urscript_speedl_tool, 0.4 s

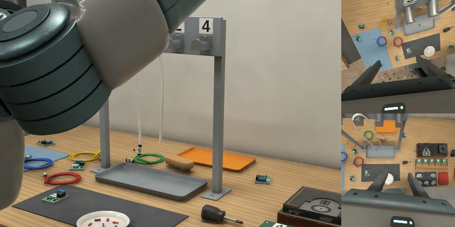R -52 101 1033, 25 94 25, 75 -2 -66, 71. L -320 83 1300, 0 100 0, 77 0 -63, 128. Camera 487, 0 22 97, 100 0 0

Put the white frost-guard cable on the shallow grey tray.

speedl(in_tool([0.086, -0.190, 0.104, -0.02, 0.65, 0.06]), a=5) # right
rq_move(161) # right
speedl(in_tool([0.000, 0.000, 0.000, 0.00, 0.00, 0.00]), a=5) # left
rq_move(0) # left
